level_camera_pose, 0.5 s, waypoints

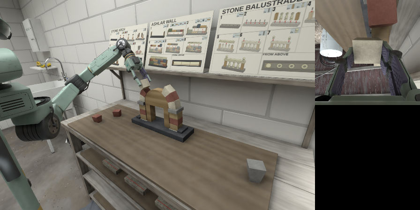R -93 195 863, 43 80 -43, 73 -3 68, 49. Base. Camera 498, -2 37 93, 100 7 0
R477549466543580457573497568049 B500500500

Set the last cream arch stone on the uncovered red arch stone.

R482550472549577459564500577044
